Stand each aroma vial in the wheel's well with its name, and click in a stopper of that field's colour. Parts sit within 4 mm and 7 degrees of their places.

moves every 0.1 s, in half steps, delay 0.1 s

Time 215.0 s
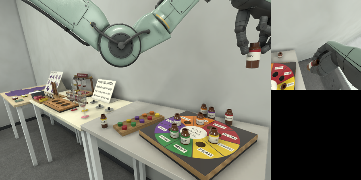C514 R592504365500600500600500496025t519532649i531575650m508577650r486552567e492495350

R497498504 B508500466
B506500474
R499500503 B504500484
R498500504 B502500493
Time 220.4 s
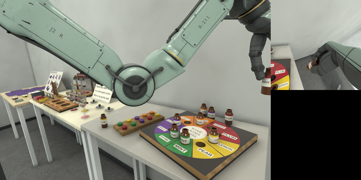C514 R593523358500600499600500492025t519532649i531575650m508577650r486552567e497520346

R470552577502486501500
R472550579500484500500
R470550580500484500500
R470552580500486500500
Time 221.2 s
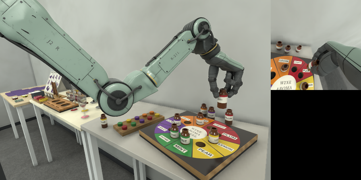C514 R581547393499600499599501514024t519532649i531575650m508577650r486552567e482531357

R487576536
R492576522502496501500
R495572512
R499550504
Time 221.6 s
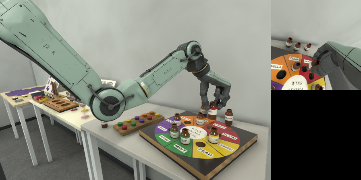C514 R578563401499600499598501519024t519532649i531575650m508577650r486552567e475535358

R499528502501500498500
R498512499
R498506499
R501502498
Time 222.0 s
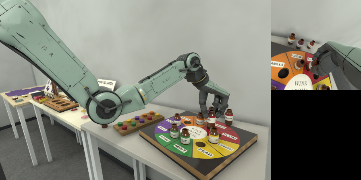C514 R577571402499600500598501520024t519532649i531575650m508577650r486552567e473536357

hold
hold
hold
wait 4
R500506500
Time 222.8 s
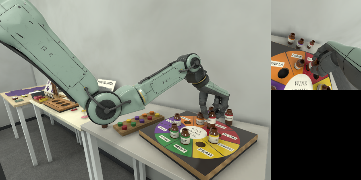C514 R577572402500600500598500520024t519532649i531575650m508577650r486552567e473536357

R500512500
R500520500
R501522498
R500522500
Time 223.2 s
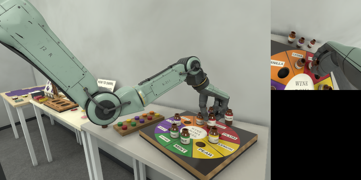C514 R578575402499600500598500520024t519532649i531575650m508577650r486552567e473536357

R500520500
R500512500t501510498i499496499m500496499
hold
hold
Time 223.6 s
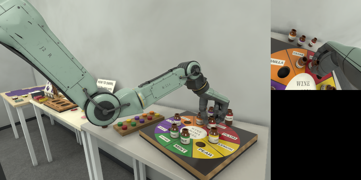C514 R578578402500600500598500520025t519532649i530575650m508577650r486552567e472537357

R500502500t501507499i500496499m500496499
Rt500502500i500499500m500499500
Rt500499500i500501500m500501500
hold
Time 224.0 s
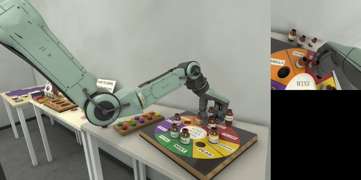C514 R578578402500600500598500520026t519531649i531575650m508578651r486552567e472537357

Ri500501500m500501500
Rt500499500i500501500m500501500
Rt500497500i500503500m500504500
R500500500t500494500i500508500m500507500r500499503
R500488500t500492500i500511500m500509500r500499506
R502472501t500492499i500512500m500509499r500499506
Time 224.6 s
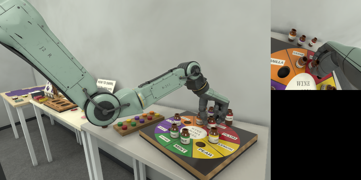C514 R578578402499600500598501520038t519526649i531582650m508584651r487551569e472537357

R507454514500502500500t500492499i500510500m500509499r500499507
R517442533500504500500t500495500r500499506
R530456560500508500500i500503500r500498505
R540482582500512500500
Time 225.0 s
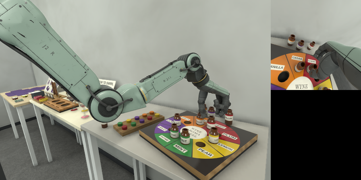C514 R579569405500600500598500518057t519518649i531593650m508594650r487549577e475534360

R543494588498512499500
R541496584498512499500
R536500574500512500500
R531508564501510498500
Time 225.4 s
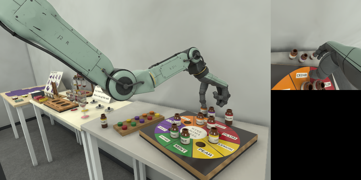C514 R588567423499600499600501509058t519517649i531594650m508595650r487548579e486522372

R525514548
R512518526501502498500
R502518507501502498500
R500512500
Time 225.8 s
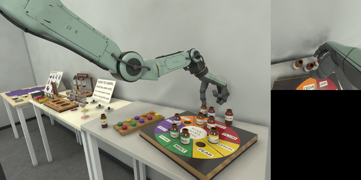C514 R593570434499600499600501504058t519517649i531594650m508595650r487548579e492511381

R501506498
hold
hold
hold
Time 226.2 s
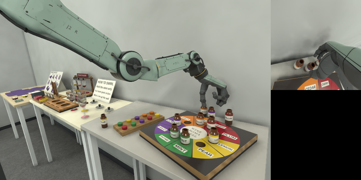C514 R594571434500600500600500504058t519517649i531594650m508595650r487548579e492511381

R500500500
hold
hold
R500508500t500505500i500497500m500497500
R498518499t500506500i500495500m500495500
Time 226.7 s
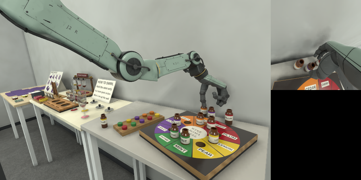C514 R594572434500600500600500504058t519517649i531594650m508595650r487548579e492511381

R498532499t500506500i500494500
R498542499t500505499i500494499m500495500
R500534500t500505499i500494499m500495500
R499522502t500504500i500495500m500495500
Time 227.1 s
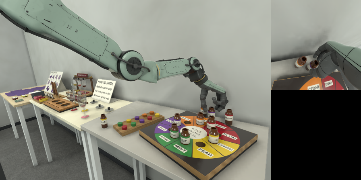C514 R593580434500600500600500504042t519525648i531586649m508587650r487548579e493510381

R499510502t500503500m500495500
Rt500503500i500496500m500495500
Rt500504500i500495500m500495500
Rt500504500m500495500
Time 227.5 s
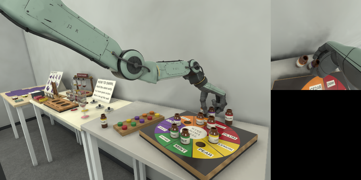C514 R593581434500600500600500504033t519529649i531581650m508582650r487548579e493510381

Rt500504500i500496500m500495500
Rt500504500i500495500m500495500
Rt500499500m500501500
Rt500502500i500500499m500499500
